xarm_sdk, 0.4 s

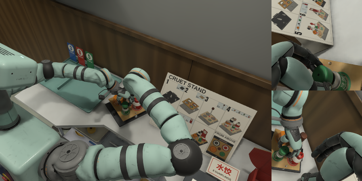R 440 -179 1093, 0 0 -100, 82 57 0, 32, tips 12 16 105, 17 61 105, 3 62 105. L 495 -93 910, 2 -1 -100, -50 87 -2, 29, tips 12 -17 104, 17 -58 105, 3 -59 105. Base. Camera -48 -517 1765, 56 37 -74, 55 -83 0
right.set_servo_cartesian([439.7, -179.3, 1093.4, 179.7, -0.1, 124.5])
right.set_gripper_position(341)
right.move_thumb(12.4, 16.5, 104.6)
right.move_index(17.5, 61.1, 105.0)
right.move_middle(3.3, 61.7, 104.9)
left.set_servo_cartesian([495.4, -92.9, 910.4, -179.0, 0.9, -150.3])
left.set_gripper_position(304)
left.move_thumb(12.4, -17.2, 104.4)
left.move_index(17.5, -58.5, 105.5)
left.move_middle(3.5, -58.7, 105.1)
base.move(0.0, 0.0, 0.0)

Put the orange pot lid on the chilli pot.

right.set_servo_cartesian([440.6, -177.1, 1093.5, 179.8, -0.2, 124.5])
right.set_gripper_position(343)
right.move_thumb(12.3, 16.6, 104.6)
right.move_index(17.4, 61.1, 105.0)
right.move_middle(3.3, 62.0, 104.8)
left.set_servo_cartesian([497.5, -90.5, 909.6, -179.0, 0.9, -150.2])
left.set_gripper_position(145)
left.move_thumb(14.4, -26.2, 103.4)
left.move_index(16.8, -53.1, 104.2)
left.move_middle(3.7, -55.3, 104.2)
